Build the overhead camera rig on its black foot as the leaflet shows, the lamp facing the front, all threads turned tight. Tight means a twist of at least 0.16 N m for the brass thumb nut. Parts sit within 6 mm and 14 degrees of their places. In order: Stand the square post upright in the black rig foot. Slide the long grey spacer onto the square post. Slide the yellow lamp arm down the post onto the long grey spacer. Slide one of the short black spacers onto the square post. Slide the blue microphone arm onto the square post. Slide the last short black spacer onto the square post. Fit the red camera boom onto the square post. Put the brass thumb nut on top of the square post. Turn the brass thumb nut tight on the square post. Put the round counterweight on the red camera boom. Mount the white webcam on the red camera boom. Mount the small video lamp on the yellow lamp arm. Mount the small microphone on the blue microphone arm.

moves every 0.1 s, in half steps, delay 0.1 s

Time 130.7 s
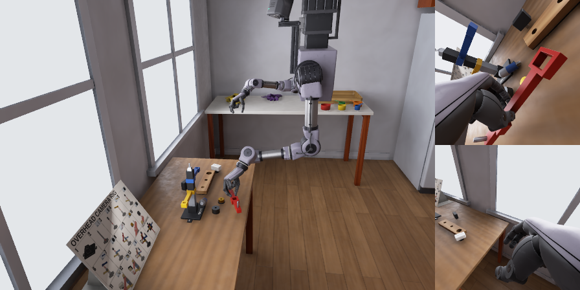C522 R527650764499588453400500503048t515516624i523578626m505579625r489540566l473538559e633614783 L507708583506590458599500515010t515465623i522440625m505440625r488458556l472460551e608652601

hold
hold
L493488497500504500500
L485472495500510500500
L469448490500518500500
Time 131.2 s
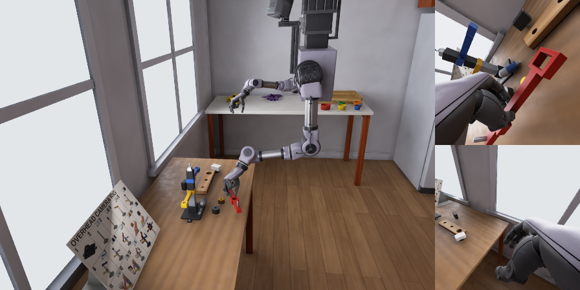C522 R527650764499588453400500503048t515516624i523578626m505579625r489540566l473538559e633614783 L507707583506590458599500514010t515465623i522440625m505440625r488458556l472460551e608652601

L460432486500526500500
L452418480499532502500
L449412478499536502500
L446410479500538500500
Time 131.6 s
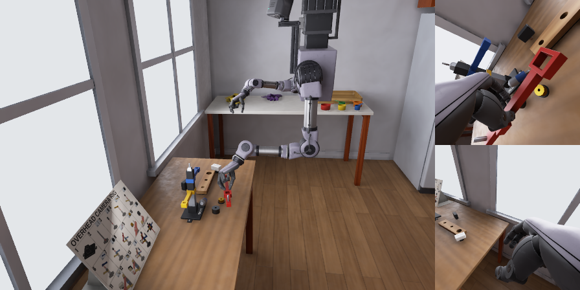C522 R526650764499588453400500503048t515516624i523578626m505579625r489540566l473538559e633614783 L499695581499590457600500497010t515465623i522440625m505440625r488458556l472460551e604652595

L447412481500540500500
L455420483500540500500
L459426483499540502500
L459430483499540502500
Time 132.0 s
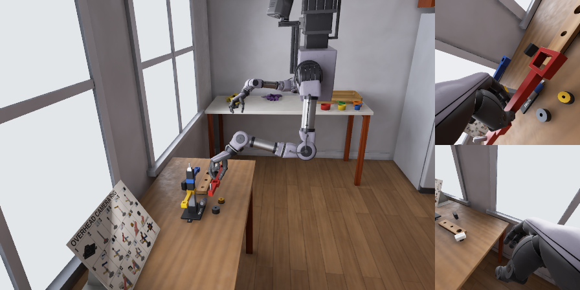C522 R526650764499588453400500503048t515516624i523578626m505579625r489540566l473538559e633614783 L488677577487590459595500470010t515465623i522440625m505440625r488458556l472460551e596649580

L463436485500538500500
L465442486500538500500t507463480r500499499l500499499
L469446485500538500500
L473452487502538501500
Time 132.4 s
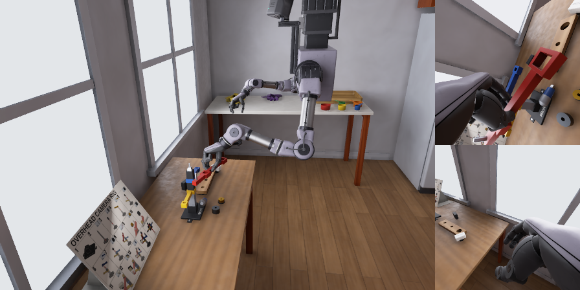C522 R526650764499588453400500503048t515516624i523578626m505579625r489540566l473538559e633614783 L480664574475590464583501444010t515465623i522440625m505440625r488457556l472460551e587641563

L475454488502540501500
L476460489500540500500
L479464488500540500500
L483468490502538501500
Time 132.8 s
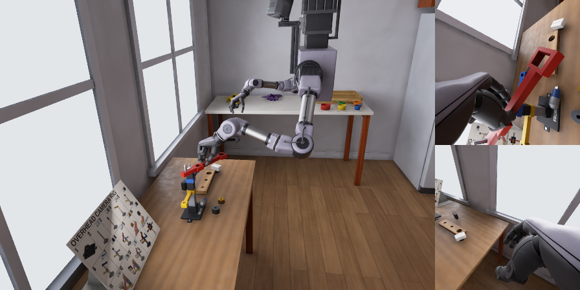C522 R526650764499588453400500503048t515516624i523578626m505579625r489540566l473538559e633614783 L474655572466590472564500424010t516465623i522440625m505441625r488457555l472459551e581629548

L485472490501538503500
L486476493501540503500
L487478494500540500500
L490482493500538500500
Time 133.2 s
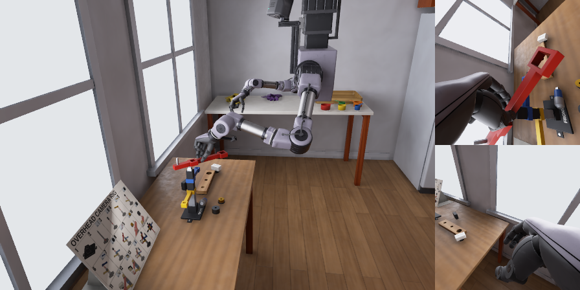C522 R527650764499588453400500503048t515516624i523578626m505579625r489540566l473538559e633614783 L471649570459589483541501409010t516465624i522440625m505441625r488457555l472459551e576619540

L492484494500540500500
L495488496500540500500
L495490496500540500500
L495494496500538500500
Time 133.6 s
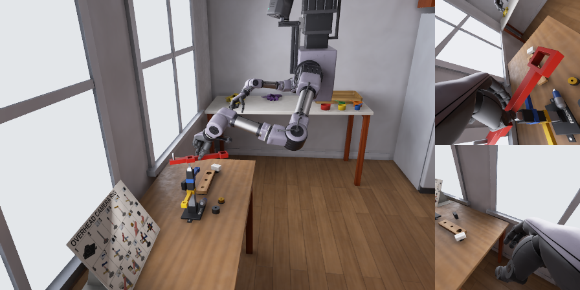C522 R527650764499588453400500503048t515516624i523578626m505579625r489540566l473538559e633614783 L469646569455589495514501401010t516465624i522440625m505441625r488457555l472459551e570615539

L497498496500538500500t504463480
L498508499500534500500
L499518497500526500500
L498528499500514500500
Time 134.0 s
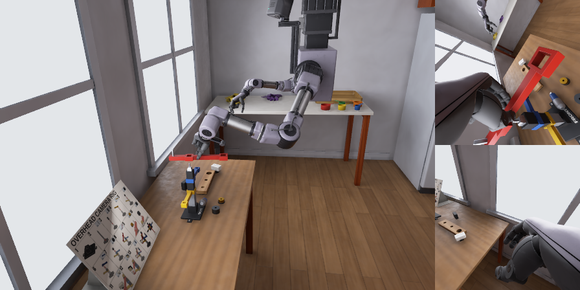C522 R526650764499588453400500503048t515516624i523578626m505579625r489540566l473538559e633614783 L468646569455589507487501401010t516465623i522440625m505441625r488457555l472459551e563615543

L499532497498508499500
L500528500
L501520498
L500510500
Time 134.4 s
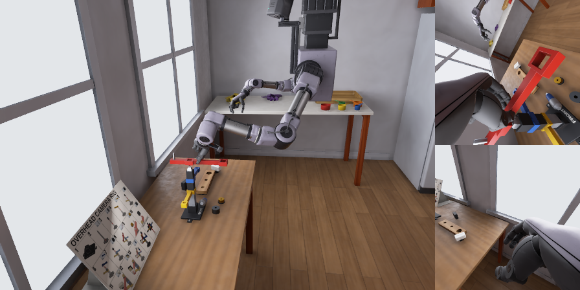C522 R527650764499588453400500503048t515516624i523578626m505579625r489540566l473538559e633614783 L468652569456589510480501402010t515465623i522440625m505441625r488457555l472459551e561617547

hold
hold
hold
hold
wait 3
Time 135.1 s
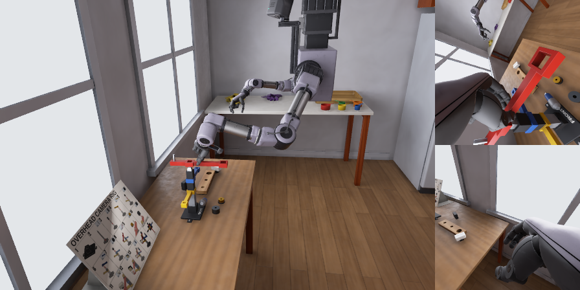C522 R527650764499588453400500503048t515516624i523578626m505579625r489540566l473538559e633614783 L468653569456589509480501402010t515465623i522440625m505441625r488457555l472459551e561618547

L500500500500502500500
L497504501499506502500
L496508500
L496510498
L499510497
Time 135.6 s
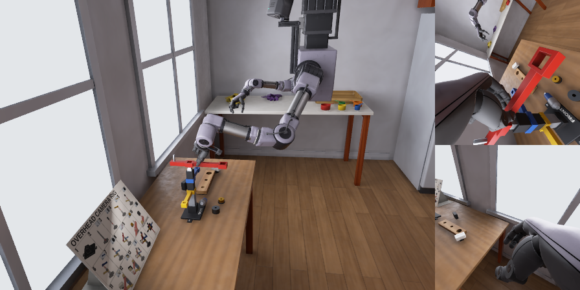C522 R526650764499588453400500503048t515516624i523578626m505579625r489540566l473538559e633614783 L468654569456589510477500403010t515465623i522440625m505441625r488457555l472459551e560618548

L500512500
L500512500
L500510500
L500510500
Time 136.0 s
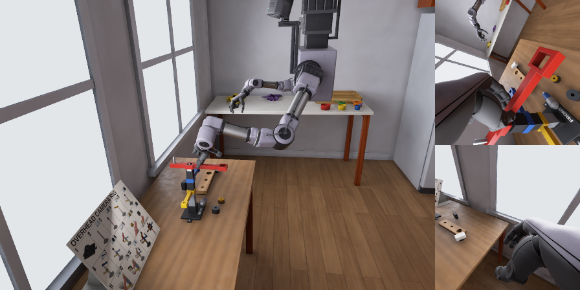C522 R527650764499588453400500503048t515516624i523578626m505579625r489540566l473538559e633614783 L468657569456589510477500403010t515465623i522440625m505441625r488457555l472459551e560619549

L500510500
L500512500
L500510500
L500508500
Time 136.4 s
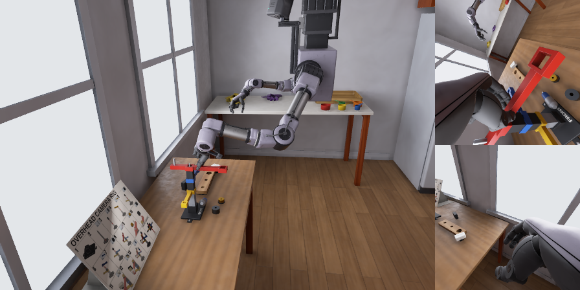C522 R527650764499588453400500503048t515516624i523578626m505579625r489540566l473538559e633614783 L468659569456589510477500403010t515465623i522440625m505441625r488457555l472459551e560620550

hold
hold
hold
L500502500t503472487i499517493m500515493
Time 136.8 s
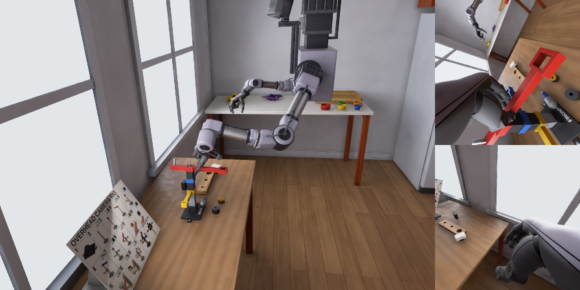C522 R526650764499588453400500503048t515516624i523578626m505579625r489540566l473538559e633614783 L468660569456589510477500403010t515465623i522440625m505441625r488457555l472459551e560620550

Lt501490497i500506498m500505498
L500500500t500501500i500499500m500499500
hold
Li500499500
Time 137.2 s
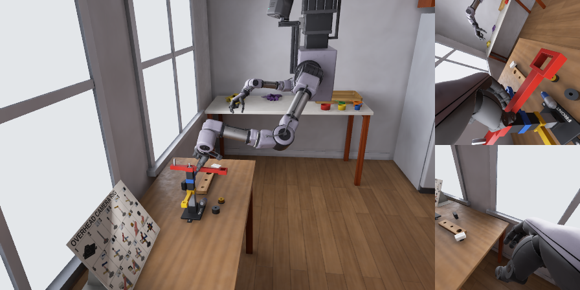C522 R526650764499588453400500503048t515516624i523578626m505579625r489540566l473538559e633614783 L468660569456589510477500403013t515467624i522439625m505439625r488457555l472459551e560620550

Lt500500499i500499500m500500499
Lt500502500i500497500m500498500
Lt500503500i500497500m500496500
L500498500t500503500m500497500
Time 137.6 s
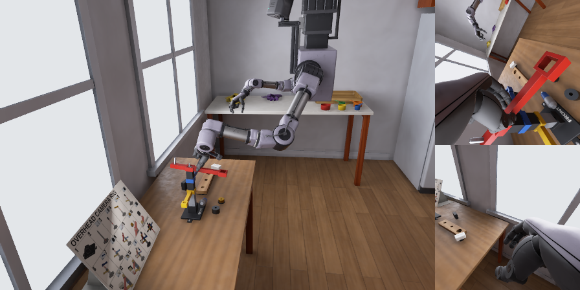C522 R526650764499588453400500503048t515516624i523578626m505579625r489540566l473538559e633614783 L468660569456589510477500403017t515469624i522437625m505438625r488457555l472459551e560620550

L503492499t500506500i500495500m500495500r500502504l500502503
L509482500t500507500i501494500m500494500r500503506l500501504
L516470499501498498500r500502507l500501504
L523460502501494498500t500502501i500499500m500498500r500501506l500501505
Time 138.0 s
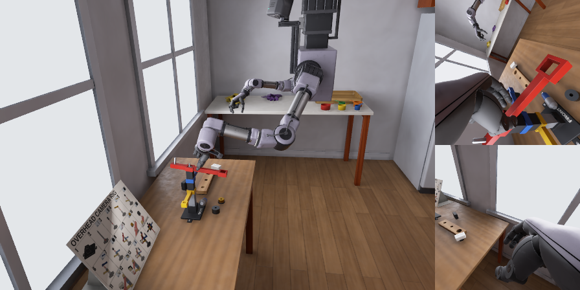C522 R526650764499588453400500503048t515516624i523578626m505579625r489540566l473538559e633614783 L469658569456589510478500403029t515475624i522431625m505431625r488459560l473461554e561619549

L530456512502488496500t500503501i500497500m500497500r500500505l500501504
L535462525504480495500t500506500i501494500m500494500l500501504
L534476536506472492500t500509500i501491500m500491500r500500502
L534492540507466490500
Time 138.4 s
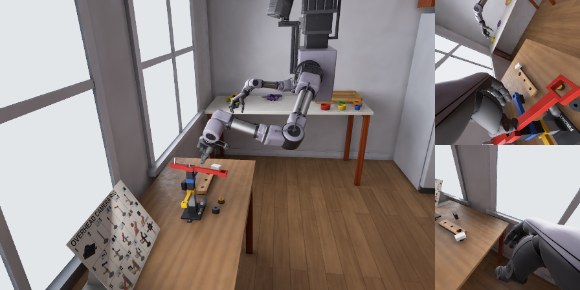C522 R526650764499588453400500503048t515516624i523578626m505579625r489540566l473538559e633614783 L475650572457590507488502401039t515480624i523426625m505426625r489459566l473462559e568615540

L531508541507464490500m500496500
L532520540509464491500
L528532535509464491500
L527542533507462490500
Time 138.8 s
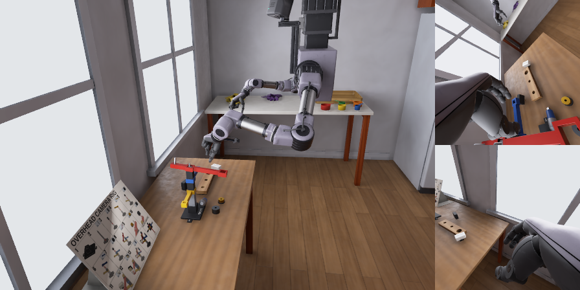C522 R526650764499588453400500503048t515516624i523578626m505579625r489540566l473538559e633614783 L482652580463593501514507401050t515486624i523421625m505421625r489460566l473462559e577614536

L523552531507464490500
L521562530507462490500
L518568526507462490500
L516570523507464490500
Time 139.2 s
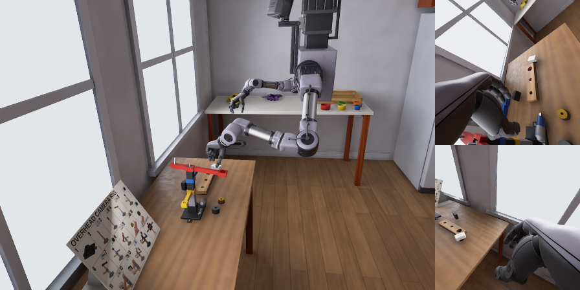C522 R526650764499588453400500503048t515516624i523578626m505579625r489540566l473538559e633614783 L487663586470595497541510409050t515486624i523421625m505421625r489460566l473462559e585625542

L514574518507464490500
L514578518507464490500
L512578517505462489500
L509574513504464491500
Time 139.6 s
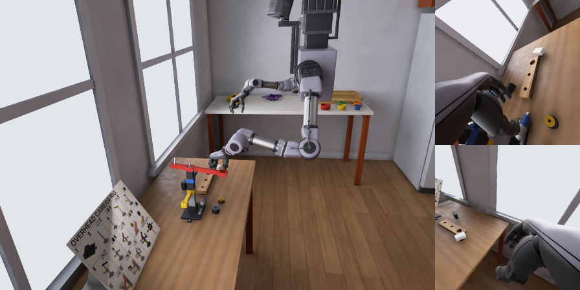C522 R527650764499588453400500503048t515516624i523578626m505579625r489540566l473538559e633614783 L490679590479598495563510423050t515486624i523421625m505421625r489460566l473462559e592638556

L506574510505462489500
L506570507505464489500
L503564508506464492500
L502558505506464492500
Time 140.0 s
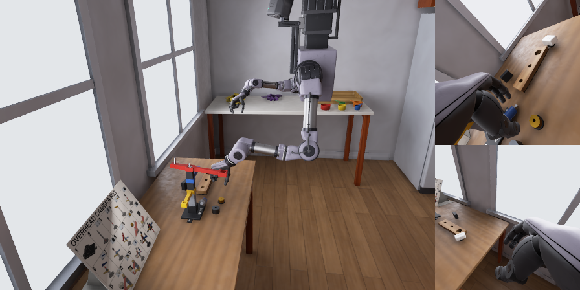C522 R526650764499588453400500503048t515516624i523578626m505579625r489540566l473538559e633614783 L492694592488599495582507443050t515486624i523421625m505421625r489460566l473462559e596646571

L503550504507462490500
L501540503505462489500
L499528502504466491500
L499520502503470493500
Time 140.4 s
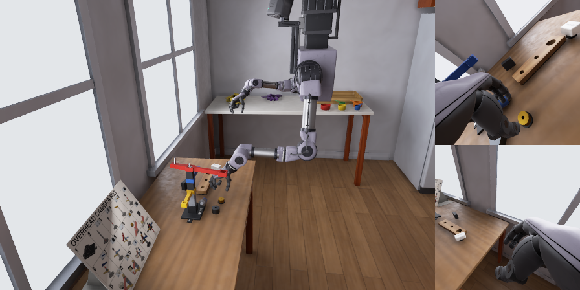C522 R526650764499588453400500503048t515516624i523578626m505579625r489540566l473538559e633614783 L492703593496600498594503467050t515486624i523421625m505421625r489460566l473462559e597649580

L500512500503478495500
L500506500502484496500
hold
hold
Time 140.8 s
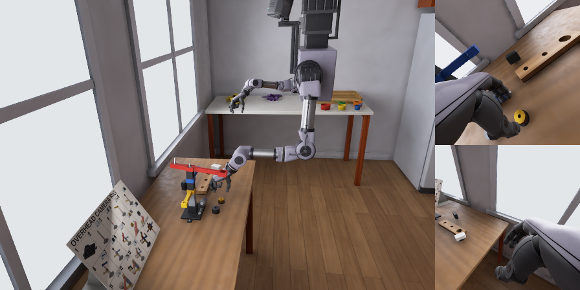C522 R526650764499588453400500503048t515516624i523578626m505579625r489540566l473538559e633614783 L492706593500600499598500481050t515486624i523421625m505421625r489460566l473462559e596650585

hold
L500510500
L500522500
L502538501
L502548501
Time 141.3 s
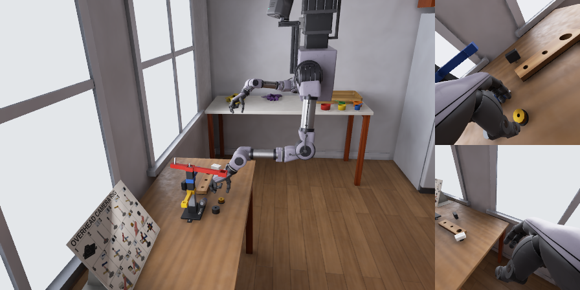C522 R526650764499588453400500503048t515516624i523578626m505579625r489540566l473538559e633614783 L492708593500600499598500481050t515486624i523421625m505421625r489460566l473462559e596650586

L500552500
L500546500t500498500i500502500m500501500
L500530500t500495500
L500518500t501487498i500505499m500505499r500500498l500500499
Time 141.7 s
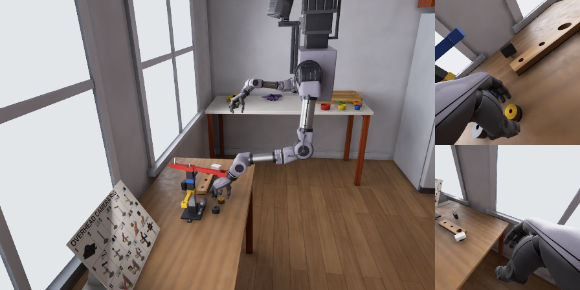C522 R526650764499588453400500503048t515516624i523578626m505579625r489540566l473538559e633614783 L492717593500600499598500481050t515485624i523421625m505421625r489460566l473462559e595650588

Lt500499500i500501500m500501500r500501500l500501500
Lm500501500
Lr500500501l500500501
Lt500497500i500503500m500503500
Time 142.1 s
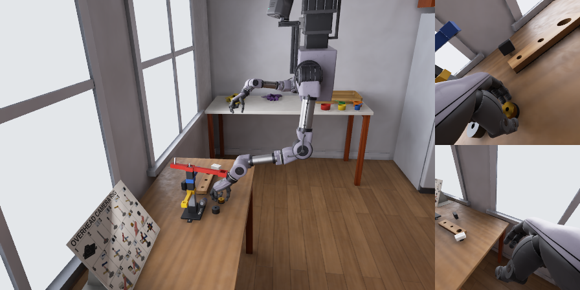C522 R526650764499588453400500503048t515516624i523578626m505579625r489540566l473538559e633614783 L492720593500600499598500481042t515480624i523424625m505423625r489460566l473463559e594650589

Lt500492500i499507500m500507500
Lt500489500i499510500m500509500
Lt500496500i499510500m500510500
Lt500497500i500505500m500504500
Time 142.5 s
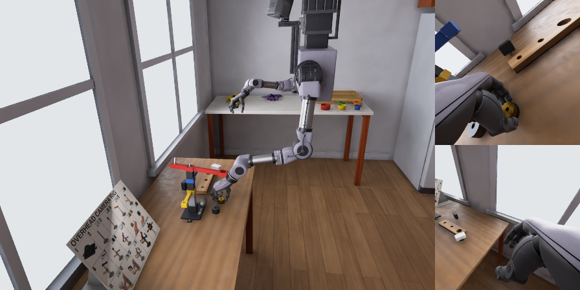C522 R526650764499588453400500503048t515516624i523578626m505579625r489540566l473538559e633614783 L492720593500600499598500481034t515477624i523428625m505428625r489460566l473462560e594650589

Lt500494498i500502499m500502499
Lt502475492i499508497m500508496r500500497l500500498
Lt504462483i499517494m500516493
L500498500t505460481i498520493m500520491r500500497l500500497
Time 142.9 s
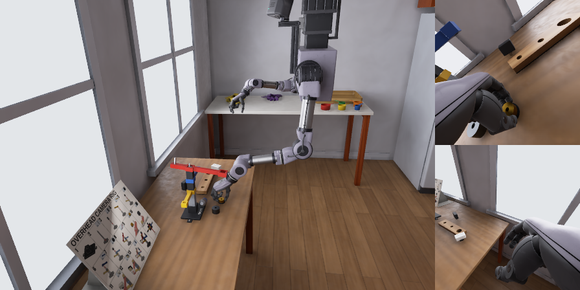C522 R526650764499588453400500503048t515516624i523578626m505579625r489540566l473538559e633614783 L492720593500600499598500481024t515472624i522434625m505432625r489460566l473462559e594650589

L500494500i498521492m500521490r500500497
L500486500i498521492m500522490r500500497l500500498
L500472500t504464483i498520493m500520491r500500497l500500498
L500460500t504467485i499518494m500519492r500500497l500500498
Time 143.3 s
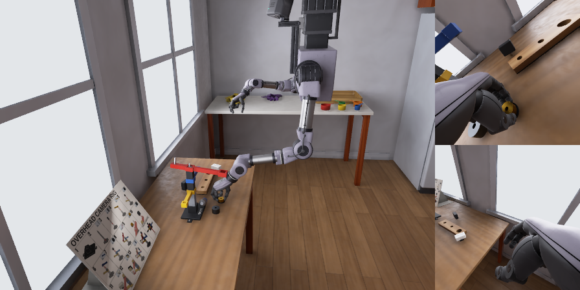C522 R526650764499588453400500503048t515516624i523578626m505579625r489540566l473538559e633614783 L492718593500600499598500481021t515469623i522435625m505432625r489460561l473462556e594650588

L500452500t503470487i499516495m500517493l500500498
L500456500501500498500t503473489i499514495m500515494r500499497l500499498
L500466500t503475491i499513496m500514495l500499498
L500480500t503477492i499512496m500513495l500499498
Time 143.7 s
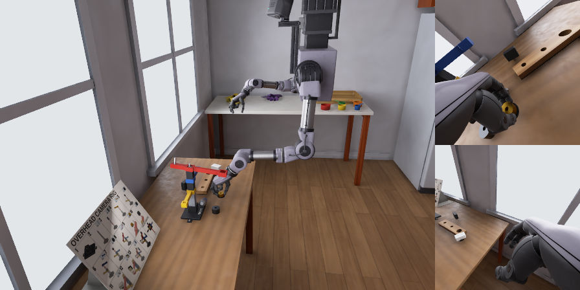C522 R527650764499588453400500503048t515516624i523578626m505579625r489540566l473538559e633614783 L492710593500600499598500481022t515470623i522435625m505432625r488460558l473462554e596650586

L500492500t502478492r500499499l500499498
Lt502479493i499511497m500512496
Lt502478492r500498499l500499499
Lt502477492m500513495
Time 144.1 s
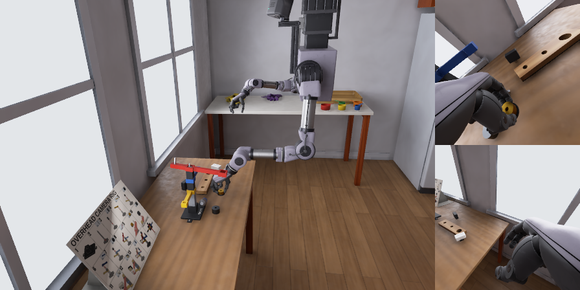C522 R526650764499588453400500503048t515516624i523578626m505579625r489540566l473538559e633614783 L493707593500600500598500481022t515471624i522435625m505432625r488458556l472461551e596650585

L500494500500496500500
L498486499498492499500
L496470498497486496500
L494450499497478496500
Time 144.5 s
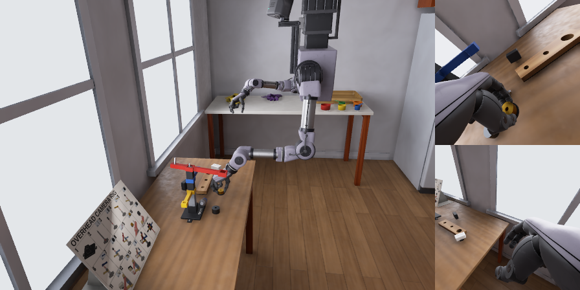C522 R526650764499588453400500503048t515516624i523578626m505579625r489540566l473538559e633614783 L492706593501600499599499484022t515470624i522434625m505432625r488457556l472460551e596650586

L488428497495470496500
L486412493495466496500
L479404488495464496500
L474396485495462496500
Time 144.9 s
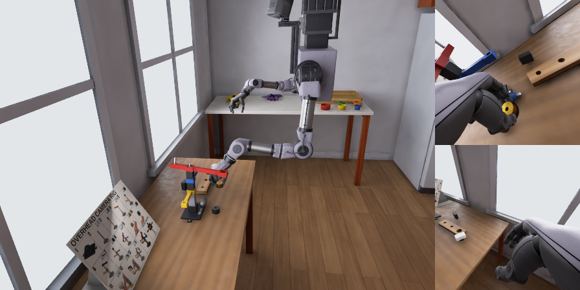C522 R527650764499588453400500503048t515516624i523578626m505579625r489540566l473538559e633614783 L491693592504600497600496503022t515470624i522434625m505432625r488457556l472460551e594650589

L467396482496462498500
L459394479496460500500
L455402474497462501500
L447406473496462503500
